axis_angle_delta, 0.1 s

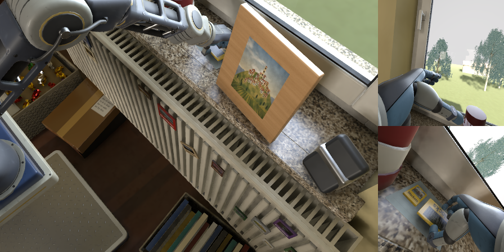R 859 -238 973, 10 2 -99, 98 -18 9, 28, tips 13 13 92, 13 68 92, 5 38 53, -8 36 47. L 648 58 1368, 74 -54 -39, -67 -66 -34, 81, tips 13 10 103, 18 -89 104, 3 -89 105, -11 -90 102. Camera 385 -621 1682, 30 32 -90, 73 -69 0

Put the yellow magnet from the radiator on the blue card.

right position: 0.3 0.0 -0.9; rotation: 0.32 0.94 0.12 3.8; gripper: 1.3; thumb: -0.1 1.1 -0.4; index: 0.2 -1.5 -0.5; middle: 0.0 0.0 0.1; ring: 0.0 0.0 0.0
left position: 0.0 0.0 0.0; rotation: -0.13 -0.99 0.08 0.1
